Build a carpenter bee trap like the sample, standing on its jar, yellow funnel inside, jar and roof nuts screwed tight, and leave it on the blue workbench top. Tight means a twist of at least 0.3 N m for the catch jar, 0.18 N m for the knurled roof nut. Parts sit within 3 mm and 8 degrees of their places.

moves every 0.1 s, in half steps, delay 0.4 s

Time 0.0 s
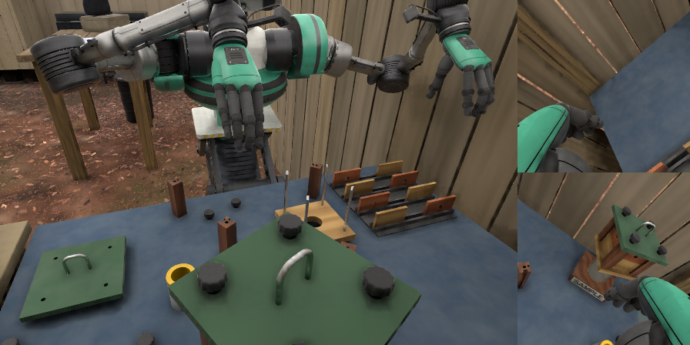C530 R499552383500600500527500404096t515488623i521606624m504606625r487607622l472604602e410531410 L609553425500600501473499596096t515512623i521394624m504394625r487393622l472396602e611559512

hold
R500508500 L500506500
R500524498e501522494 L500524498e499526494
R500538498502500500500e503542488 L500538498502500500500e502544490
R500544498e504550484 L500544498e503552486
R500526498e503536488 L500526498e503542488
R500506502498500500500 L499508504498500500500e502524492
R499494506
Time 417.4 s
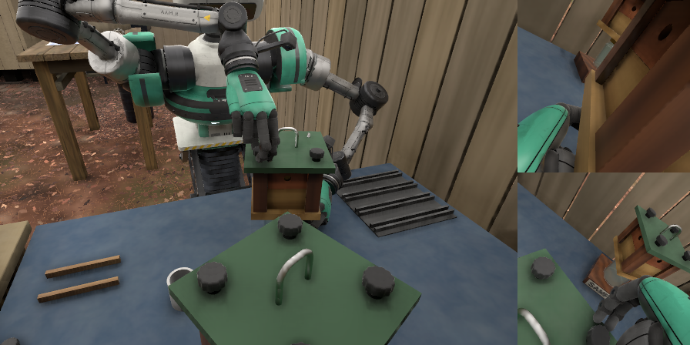C530 R504562382499600500544501410031t514523624i524570626m506569625r490540560l478539554e410508412 L519612396409530471470499595078t515502624i524409625m506409626r490457556l478458551e592578506

R501500498501396498500r500500502l500500502e519558475
R501500498501394498500r500500502
R502498501503392499500l501500502
R502500501503392499500e585530480
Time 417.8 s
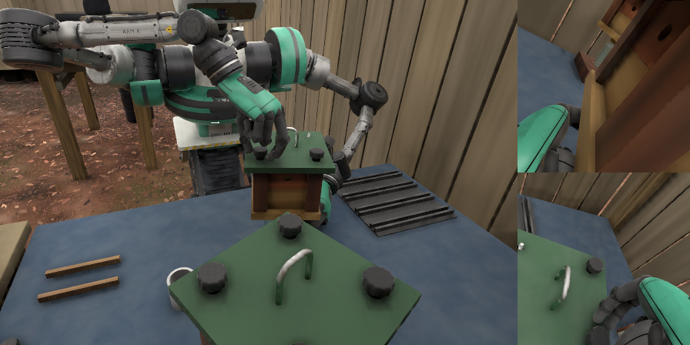C530 R504562382499600499594501467031t515524625i524570626m506570626r490540564l479539557e399521407 L519612396409530471470499595078t515502624i524409625m506409626r490457556l478458551e592578506

R501500503502392501500
R501500504502394501500
R501500504502408501500e601502506
R501500503502430501500
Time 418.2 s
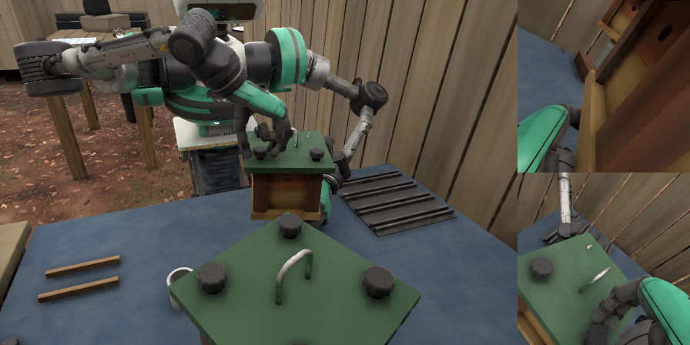C530 R504562382500600499590501543031t515524625i524570626m506570626r490540566l479539559e407532401 L519612396409530471470499595078t515502624i524409625m506409626r490457556l478458551e592578506

R499498502499460502500
hold
hold
hold
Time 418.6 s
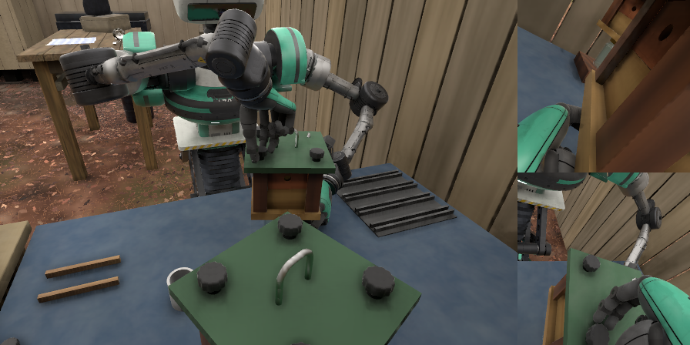C530 R505562382501600500540500592031t515524625i524570626m506570626r490540566l479539560e428534400 L519612396409530471470499595078t515502624i524409625m506409625r490457556l478458551e592578506

Rt500503500i500497500m500497500
Rt500506500i500494500m500494500
Rt500506500
Rt500506500i500494500m500494500
Rt500500499i499499500m500494500
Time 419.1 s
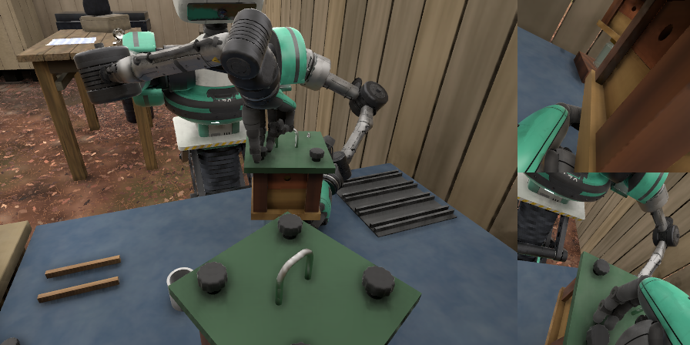C530 R504562382500600500530500596031t515524625i524570626m506570626r490540566l479539560e434534401 L519612396409530471470500595078t515502624i524409625m506409625r490457556l478458551e592578506

R499500502500504500500t500503499i499498499m500499499
R500500500500524500500t501510498i499495499m500497498r500500499l500500499
R498500499500548500500t501516496i499493498m500495497r500500497l500500497
R498500499500576500500t502515496i499493498e417498491
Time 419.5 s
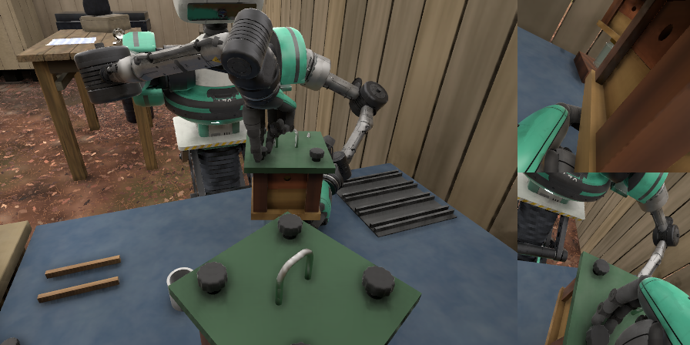C530 R505562382500600500530500595022t515528625i524565626m506564626r490540566l479539560e434534401 L519612396409530471470500595078t515502624i524409625m506409625r490457556l478458551e592578506

R500498500501596498500i499492498m500494498r500500497l501500497
R500498500501606498500t503515496i499492498r500500497l501501498e392486506
R500498500501608498500t503517495i498491497m499493497l501501498 Lt503464498i498519500
R500498500501608498500t503518495i498491497m499492497r500500497l500500498e416464523
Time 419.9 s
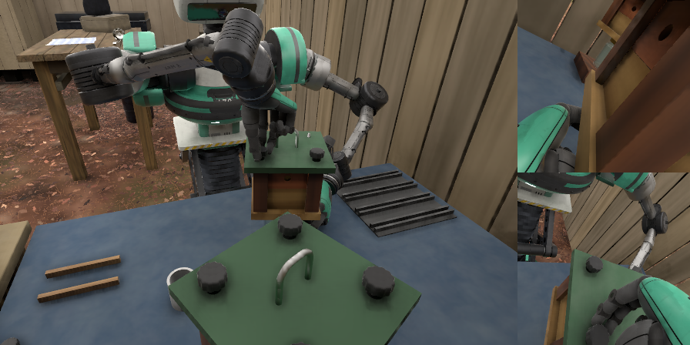C530 R505562382500600500546500589020t514529625i524564626m506563625r490540565l479539558e428534400 L519612396409530471470499595078t515502624i524409625m506409625r490457556l478458551e592578506

R499498502501608498500t504519494l500500498
R499498502501606498500r500501497l500500498
R501498503501604498500i499490497l500501498e486436529
R501498503500604500500
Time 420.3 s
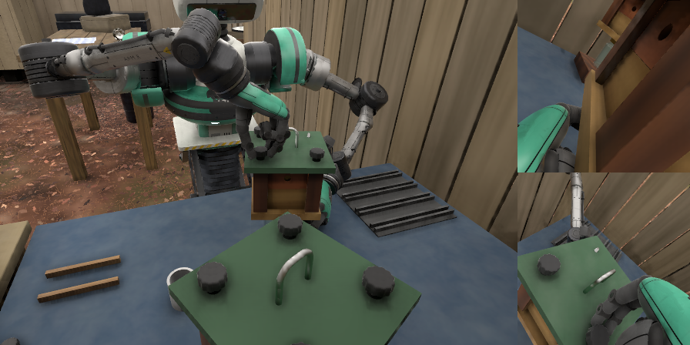C530 R504562382499600500594501534019t514529625i524564626m506563625r490540561l479540555e407532401 L519612396409530471470500595078t515502624i524409625m506409625r490457556l478458551e592578506

R501498503500606500500r499501498l500501499e535428527
R501500503500608500500
R499500502499608502500e579440522
R499500502499610502500r500502499l500501499
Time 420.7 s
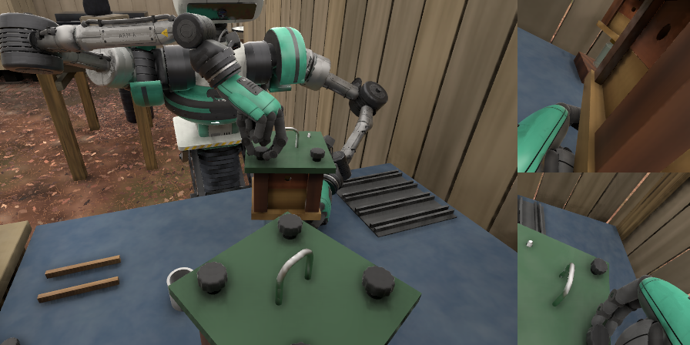C530 R504562382500600500591500458018t514529624i524564625m506562625r490541558l479540553e399520407 L519612396409530471470500595078t515502624i524409626m506409625r490457556l478458551e592579506

R499500502499610502500e602462522
R501500503501610503500
R501500503501608503500e607490521
R501500503501608503500
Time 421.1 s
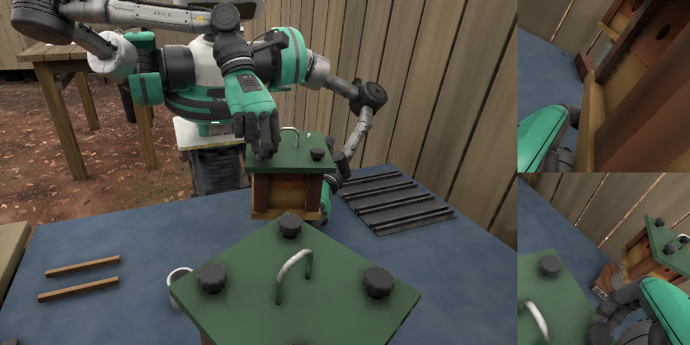C530 R504562383501600500535500406018t513530624i525563625m506562625r490542556l478541552e409507412 L519612396409530471470500595078t515502624i523409626m506409625r490457556l478458551e592579506

R501500503501608503500
R501500504501592503500t506519494i497490497e577524509
R499500504501570503500
R499500504502540501500
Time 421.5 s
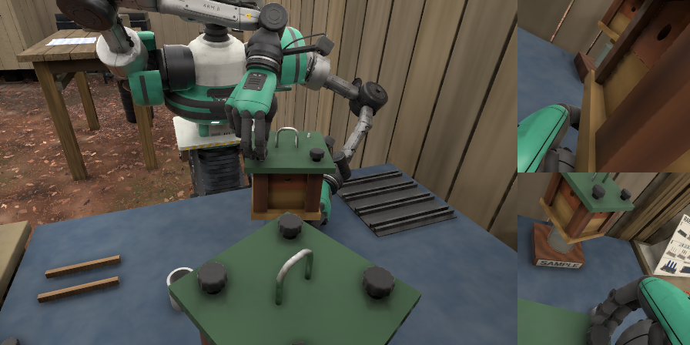C530 R504563383501600500457500410018t513530624i525563625m506562625r490543556l478542551e430501416 L519612396409530471470500595078t515502624i523409626m506409625r490457556l478458551e592579506

R499500502e509516492
R499500502502502501500e502510494
hold
Rt502515496i499491498m500495498
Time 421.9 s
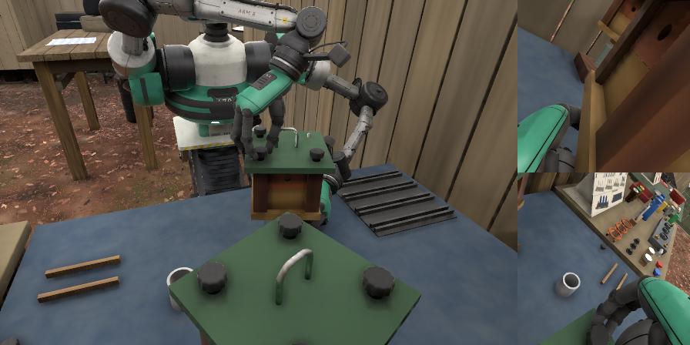C530 R504562383500600499411500455018t515530624i524564626m506562625r490543556l478542551e446505418 L519612396409530471470500595078t515502624i524409626m506409625r490457556l478458551e592578506

Rt501506499i500497499m500498499
R500500500500498500500t500499500i500501500m500501500
R500500500500478500500t500499500m500501500
R500500500500452500500t500498500i499502500m500502500
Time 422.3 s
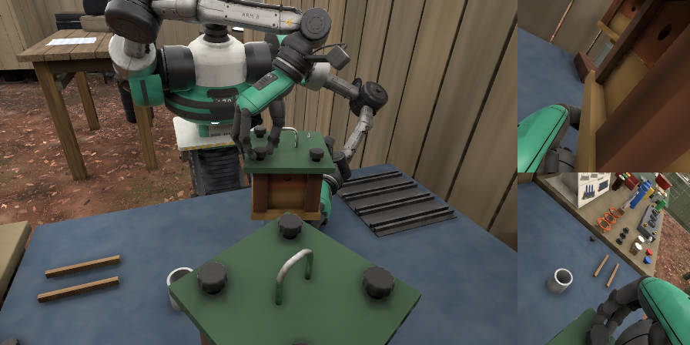C530 R504563383500600500408500461018t516530624i524564626m506562625r490543556l478542551e447507417 L519612396409530471470500595078t515502624i524409626m506409625r490457556l478458551e592579506

R498498499500426500500t500498500i500502500m500502500
R498498499500406500500t500495500i500504500m500506500r500499501l500500501e424474494
R500498500501394498500t500497500m500506500r500498504l500498504
R500498500499392497500m500504500l501497504
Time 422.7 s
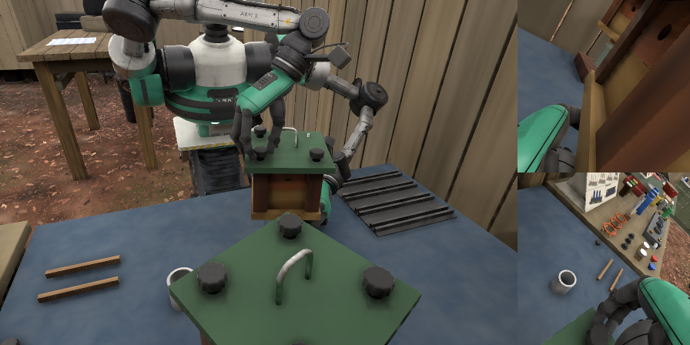C530 R504563383500600500413500451022t516528625i524566626m506563625r490543556l478542551e446507417 L519612396409530471470500595078t515502624i524409626m506409625r490457556l478458551e592579506

R500498500498394499500i500500499r500499506l500499503e398510483
R500498500500394500500l501498503 Lt502465498m500518498
R500498500501392498500r500500502l501498503e405536483
R499500497501392498500r500500502l501499503
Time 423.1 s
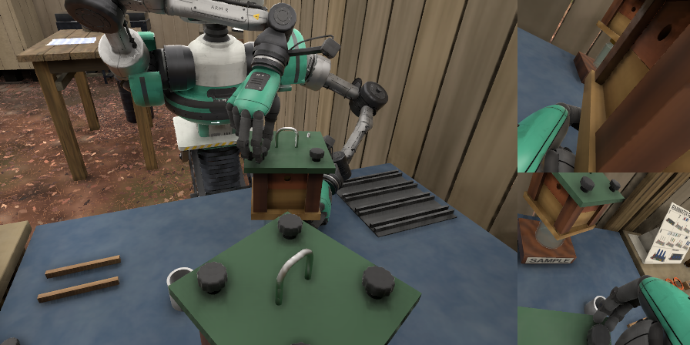C530 R504562383500600500465500406031t516524625i524570626m506570625r490542558l478541553e431503415 L519612396409530471470500595078t515502624i524409626m506409625r490457556l478458551e592579506

R499500497501394498500m501500500r500500502
R501500496501394498500r500500502e446564480
R501500496501396498500r500500502l500501501
R501498496501398498500
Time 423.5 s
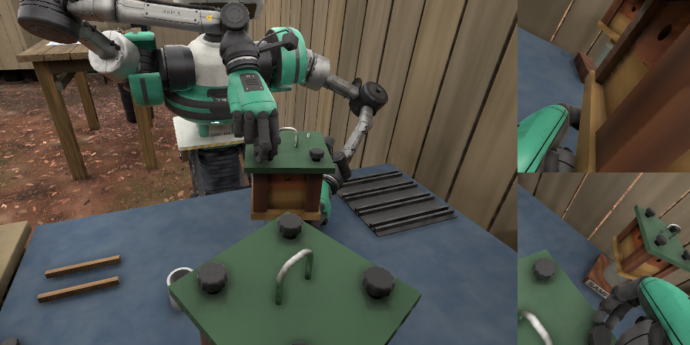C530 R504562383499600500543500410031t516524625i524570625m506570625r490541563l479538557e410507412 L519612396409530471470500595078t515502624i524409626m506409626r490457556l478458551e592579506

R499500497501396498500r500499501l500500501
R499500497503394499500e543552472
R501502498503392499500
R502500501502392501500
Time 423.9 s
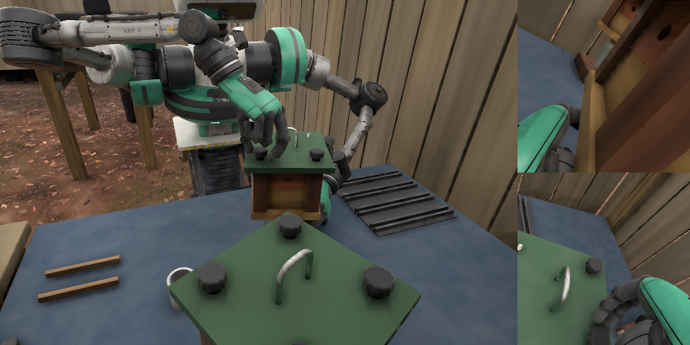C530 R505562383499600499594501465031t516524625i524570625m507570625r490541565l479539559e399520407 L519612396409530471470500595078t515502624i524409626m506409626r490457556l478458551e592578506

R501502503502392501500e599520487
R501500504502394501500
R501500504502408501500
R499500502501428503500e585494512
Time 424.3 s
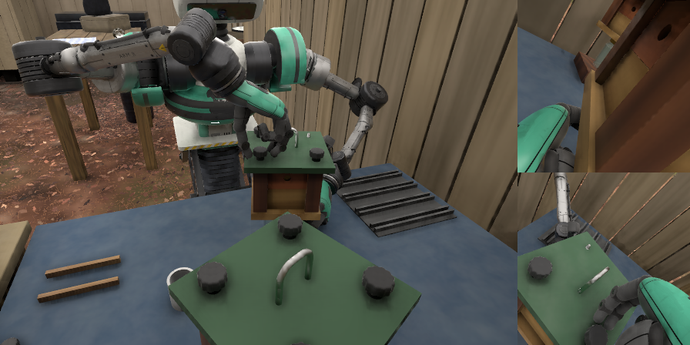C530 R504562382500600499591500542031t516524625i524570625m507570625r490540566l479539560e407531402 L519612396409530471470500595078t515502624i524409626m506409626r490457556l478458551e592578506

R499500502501458503500
R499498502501484503500
hold
hold
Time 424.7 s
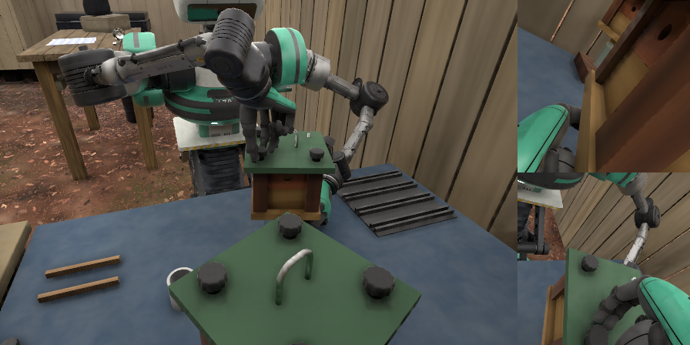C530 R505562382502600500541500591031t516524625i524570625m507570625r490540566l479539560e427535400 L519612396409530471470500595078t515502624i524409626m506409626r490457556l478458551e592578506

Rt499503500m500498500
Rt499506500i500496501m500495500
Rt500506500m500495500
Rt500506500i500495500m500495500
Rt500500499i500493500m500495500
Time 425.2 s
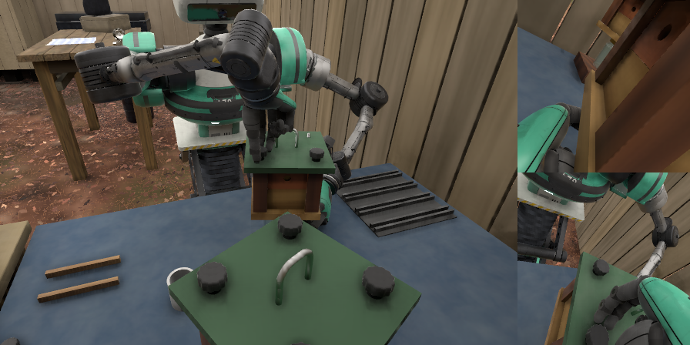C530 R505562382500600500530499596031t516524625i524570625m507570625r490540566l479539560e434534401 L519612396409530471470500595078t515502624i524409626m506409626r490457556l478458551e592578506

R499500502500504500500i500495500m500495500
R499500502500524500500t501507498i500497499m500498499
R498500499500548500500t501516497i499496498m499497498r500501498l500501498
R499498497500576500500t502522494i499494497m499495497r500500497l501500497e414500492
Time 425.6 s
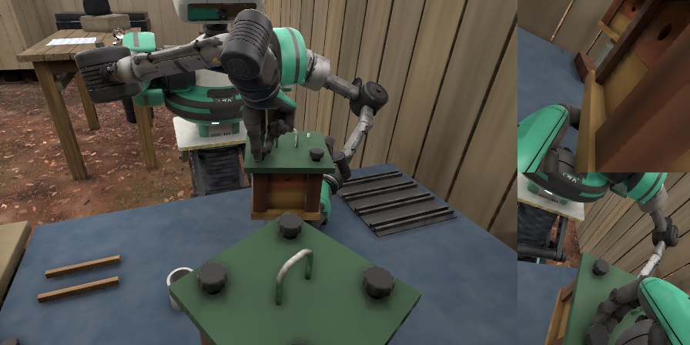C530 R505562382500600500530500595022t515528625i524566626m507565625r490540566l479539560e434534401 L519612396409530471470500595078t515502624i524409626m506409626r490457556l478458551e592578506

R500498500500596500500t503521494i498492497m499493497r500500497l501501497
R500498500501606498500t504519494i498491497r500500497l501501497e392488506
R500498500501608498500m500492497r500500497
R499498502501608498500r500500497l500500498e419462521
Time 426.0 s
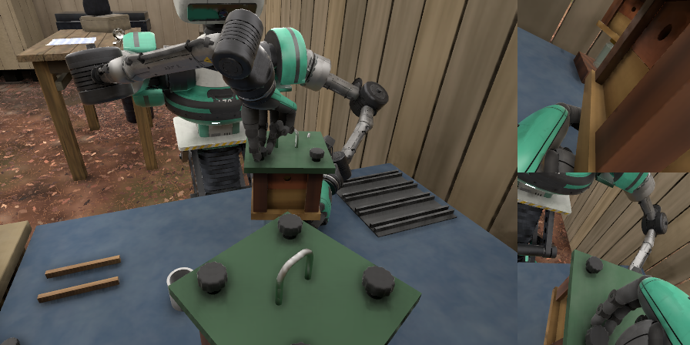C530 R505563383500600500546500589020t514529624i524564626m507563625r490540566l478539559e428534400 L519612396409530471470500595078t515502624i524409626m506409626r490457556l478458551e592578506

R499498502501608498500r500500497l500500498
R501498503501606498500
R501498503500602500500r500501497l500501498e490434528
R501498503500604500500
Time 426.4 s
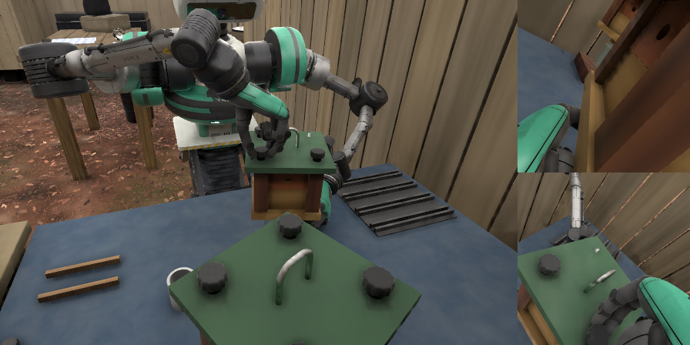C530 R505563382499600500594501534018t514530624i524565625m506563625r490540562l479540555e407532401 L519612396409530471470500595078t515502624i523409626m506409626r490457556l478458551e592578506

R501500503500606500500
R501500503500608500500r499501499l500501499e558434523
R499500502499610502500
R499500502499610504500e594448523
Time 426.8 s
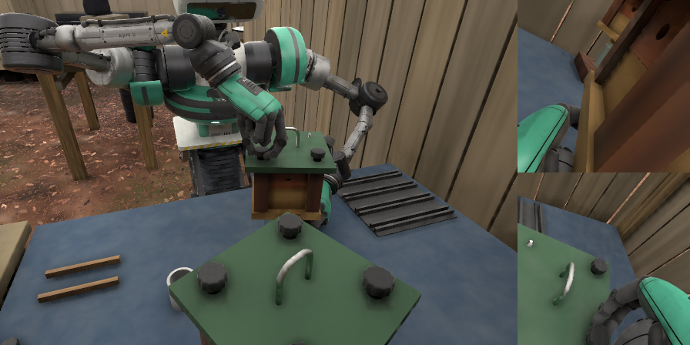C530 R504562382500600501591501458018t514530624i524565625m506563625r490541558l479540553e399520407 L519612396409530471470500595078t515502624i523409626m506409626r490457556l478458551e592579506

R501498503499608504500r500501499
R501498503499608502500e607476521
R499500502501610503500
R499500502501610503500e604504518
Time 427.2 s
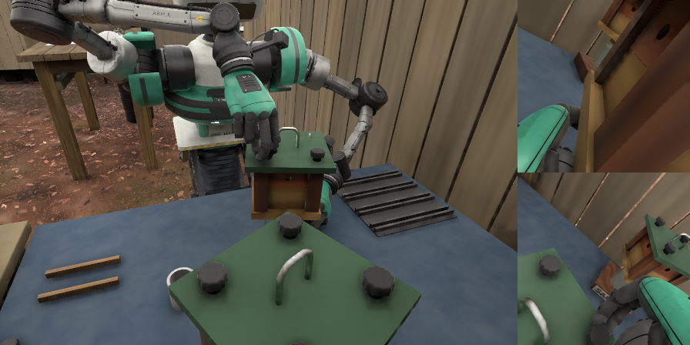C530 R504563383501600501534500406018t514530624i524565625m506563625r490542557l478542551e409507412 L519612396409530471470500595078t515502624i524409626m506409626r490457556l478458551e592579506

R501498503501606503500
R501498503501590503500
R501500503501570503500
R499498502501540503500
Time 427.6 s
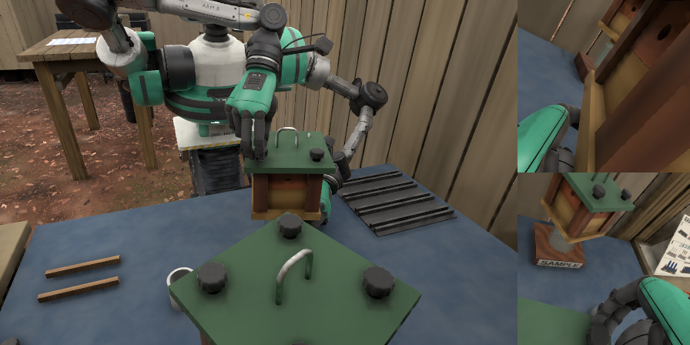C530 R504563383501600500457501410018t514530624i524565625m506563625r490542556l478542551e430502416 L519612396409530471470500595078t515502624i524409626m506409626r490457556l478458551e592578506

R499498502
R499498502500502500500
hold
hold
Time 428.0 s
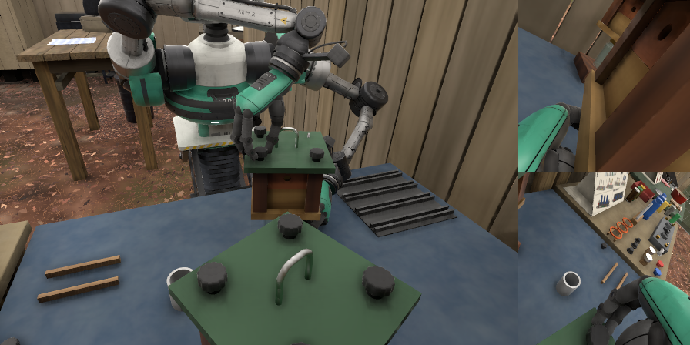C530 R504563383500600500411500455018t514530624i524565625m506563625r490542556l478542551e445506417 L519612396409530471470500595078t515502624i524409626m506409626r490457556l478458551e592578506

Rt503514496i499492498m500494497
R500498500500498500500t501506499i500497499m500498499
R500498500500478500500t500499500i500501500m500501500
R498500499500450500500t500499500m500501500
R498500499500422500500t500498500i499501500m500502500
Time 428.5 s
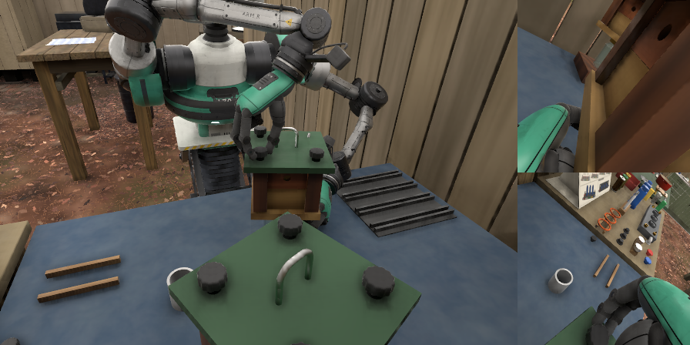C530 R504563383500600500408500461018t515530624i524565625m506563625r490542556l478542551e447507417 L519612396409530471470500595078t515502624i524409626m506409626r490457556l478458551e592578506

R498498499500404500500t499498500i500502500m500502500
R500498500500394500500t499495500i500505500m500505500r500500501l500500501e409486488
R500498500500392500500t500496500i500504500r500500503l501498503
R500498500500394500500i500501500r500499503l500499503
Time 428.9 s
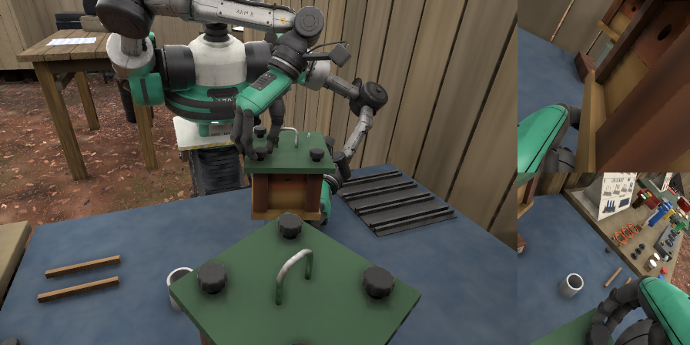C530 R504563383500600500421500439022t515528625i524567626m506564625r490542556l478542551e443505417 L519612396409530471470500595078t515502624i524409626m506409626r490457556l478458551e592578506

R500498500499394497500r500498506l500498505e399526481
R500500500501394498500l500499503
R500500500501392498500r500500504l500500503e413550482
R499500497501392498500r500500502l501500502
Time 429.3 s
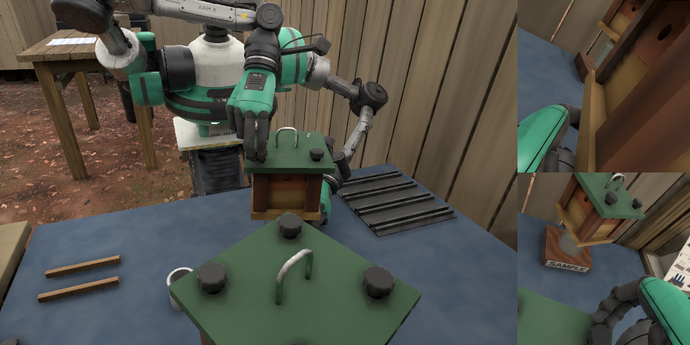C530 R504563383499600500486500401031t515524625i524571626m506569625r490542558l478541553e425503414 L519612396409530471470500595078t515502624i524409626m506409626r490457556l478458551e592578506

R499500496501394498500r500500502
R499500496501396498500r500500502e476564477
R501500496501398498500r500500502l500500501
R501500498503396499500
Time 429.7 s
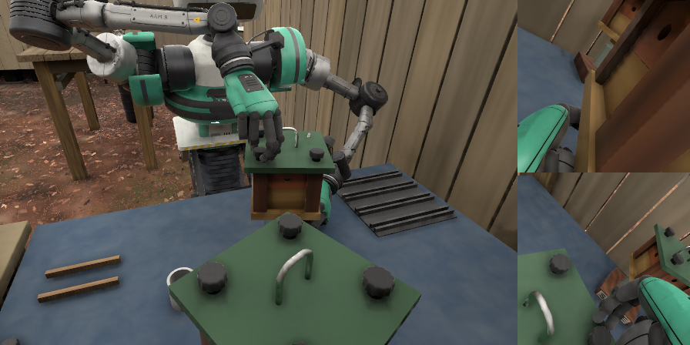C530 R504562383499600500561500421031t515524625i524570626m506570625r490541564l478540557e406511410 L519612396409530471470500595078t515502624i524409626m506409626r490457556l478458551e592578506

R501502498503394499500e545550473
R500502500503394499500
R501500503502392501500
R501502503502392501500
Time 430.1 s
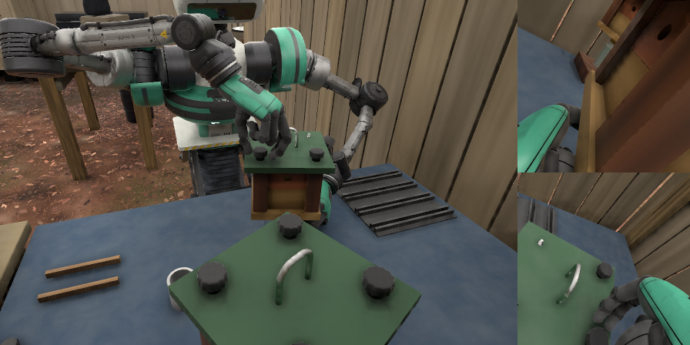C530 R505562382499600499599500486031t515524625i524570626m506570625r490541566l479539559e399524406 L519612396409530471470500595078t515502624i524409626m506409626r490457556l478458551e592578506

R501502503502394501500e613508496
R499502502501410503500
R499500504501430503500 Li500519500m499518498
R499500504501460503500
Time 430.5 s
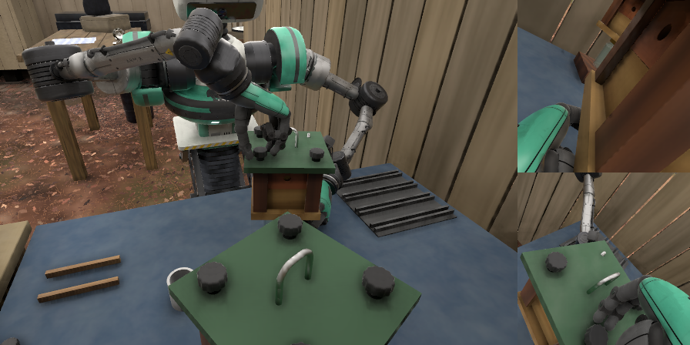C530 R505562382501600499580500560031t515524625i524570626m506570625r490541566l478539559e412533401 L519612396409530471470500595078t515502624i524409626m506409626r490457556l478458551e592578506

hold
R499500502501498503500
hold
hold
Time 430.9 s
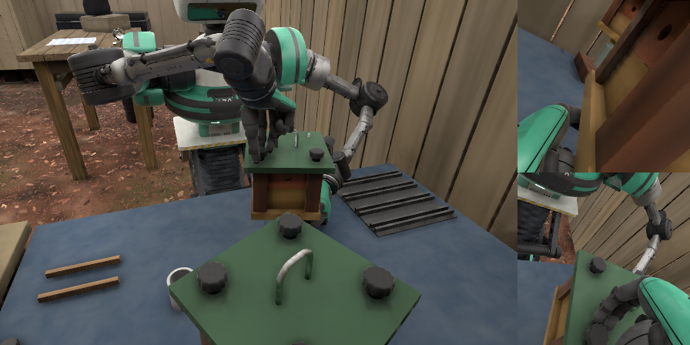C530 R505562382501600500532500595031t515524625i524570626m506570625r490541566l478539559e431534401 L519612396409530471470500595078t515502624i524409626m506409626r490457556l478458551e592578506

hold
hold
Rt500506500i500494500m500495500
hold
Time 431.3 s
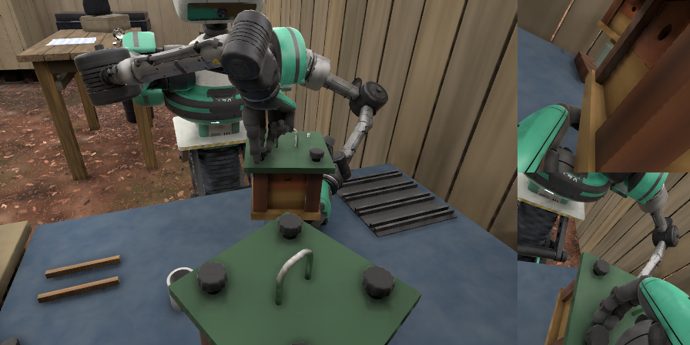C530 R505563383500600500529500596031t515524625i524570626m506570625r490541566l478539559e434534401 L519612396409530471470500595078t515502624i524409626m505409626r490457556l478458551e592578506

Rt500506500i500494500m500495500
Rt500501500i500494500m500495500
Ri500499499m500495500
R500500500500504500500m500495500
R498500499500524500500t500507498i499495499m500499499
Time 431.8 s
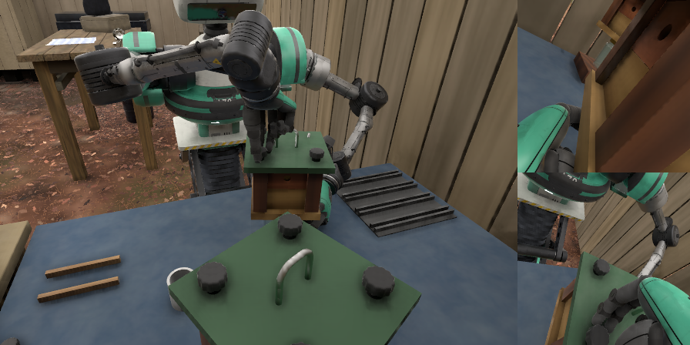C530 R505563383500600500530500596023t515527625i524565626m506565625r490541566l478539559e434534401 L519612396409530471470500595078t515502624i524409626m505409626r490457556l478458551e592578506

R499500497500548500500t501513497i499492499m500497498r500500498l501500499e441498493
R499498497500576500500t502517496i499490498m500495497r500500497l501500497
R498498499500598500500t503517495i498490497m499493497
R500498500501606498500t503518495i498489497m499492497r500500497l501500497e390484507
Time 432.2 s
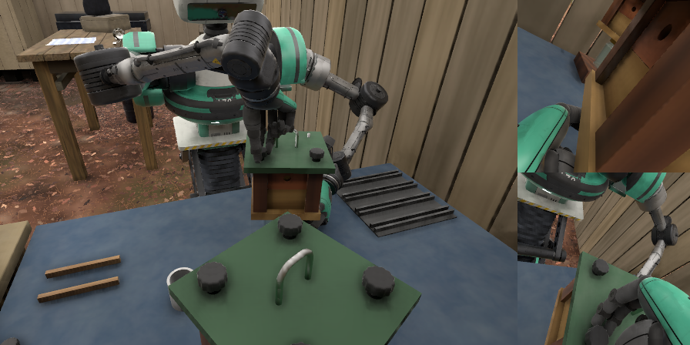C530 R505563383500600500533500595021t515526625i524564625m506562626r490541566l478539559e434534401 L519612396409530471470500595078t515502624i524409626m505409626r490457556l478458551e592578506

R500498500501608498500t504519494r500500497
R500498500501608498500r500500497l500500498
R499498502499608497500r500500497l500500498
R499498502499606497500e463440530
